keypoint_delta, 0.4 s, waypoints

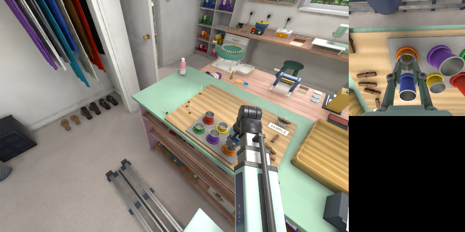R 306 633 381, 0 100 0, -73 0 69, 28. Base. Camera 724, 0 74 68, 100 0 0

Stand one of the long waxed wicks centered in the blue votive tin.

R487445521500501499500500499 B500500500
